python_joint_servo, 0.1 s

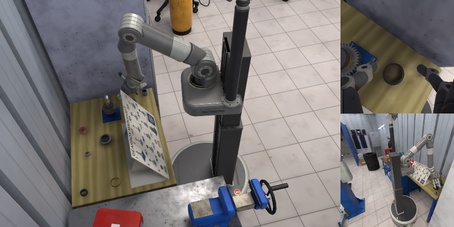R joints -5 48 -20 132 34 -25 110, 495 -213 110, 30 -45 -84, -74 -67 9, 89, tips 0 -57 176, 30 125 157, 0 55 178, -30 123 158. Torso joints 922. Base. Camera 199 1192 1513, 2 -65 -76, -100 3 -6
arm.servo_j([-0.096, 0.830, -0.351, 2.304, 0.588, -0.441, 1.912])
arm.gripper.move(0.089)
arm.move_thumb(0.000, -0.057, 0.176)
arm.move_index(0.030, 0.125, 0.157)
arm.move_middle(0.000, 0.055, 0.178)
arm.move_ring(-0.030, 0.123, 0.158)
torso.move(0.922)
base.move(0.000, 0.000, 0.000)

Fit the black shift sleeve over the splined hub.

arm.servo_j([-0.061, 0.942, -0.297, 2.297, 0.595, -0.586, 2.018])
arm.move_ring(-0.030, 0.125, 0.156)
